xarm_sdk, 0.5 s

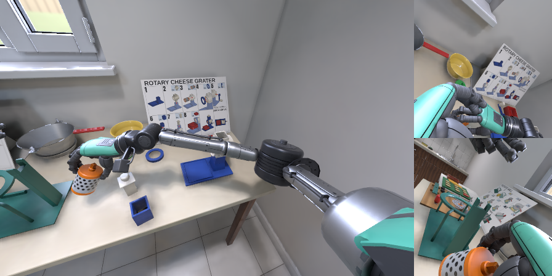R 509 183 121, 6 49 -87, 34 81 48, 48, tips 15 13 124, 25 78 125, 6 75 125, -10 42 56, -22 42 51. L 449 267 309, -10 -97 -21, -95 3 31, 69, tips 15 -7 125, 24 -92 126, 6 -91 125, -10 -40 65, -21 -39 59. Base. Camera 158 -31 471, 72 -30 -62, -34 -94 6
right.set_servo_cartesian([509.1, 182.5, 120.8, 151.4, -6.6, 161.1])
right.set_gripper_position(426)
right.move_thumb(15.2, 13.3, 124.4)
right.move_index(24.5, 77.6, 125.4)
right.move_middle(6.4, 75.3, 125.0)
right.move_ring(-10.0, 42.2, 56.0)
right.move_little(-21.9, 41.9, 51.0)
left.set_servo_cartesian([449.1, 267.0, 308.8, 124.2, -68.1, -38.0])
left.set_gripper_position(614)
left.move_thumb(15.0, -6.9, 124.9)
left.move_index(23.6, -91.7, 126.1)
left.move_middle(6.1, -90.9, 125.2)
left.move_ring(-9.9, -40.1, 65.0)
left.move_little(-21.2, -39.4, 58.6)
base.move(0.0, 0.0, 0.0)

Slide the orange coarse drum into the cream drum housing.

right.set_servo_cartesian([503.2, 123.4, 149.1, 142.4, -22.8, 151.8])
right.set_gripper_position(299)
right.move_thumb(18.1, 50.2, 114.3)
right.move_index(21.8, 57.1, 120.6)
right.move_middle(5.9, 56.8, 119.0)
right.move_ring(-10.1, 42.5, 55.8)
right.move_little(-21.5, 42.0, 50.7)
left.set_servo_cartesian([458.7, 256.1, 313.7, 104.7, -53.3, -21.8])
left.set_gripper_position(684)
left.move_thumb(14.9, -0.6, 123.9)
left.move_index(23.6, -93.1, 125.6)
left.move_middle(6.2, -92.5, 125.2)
left.move_ring(-9.9, -40.3, 66.6)
left.move_little(-20.9, -39.7, 59.7)
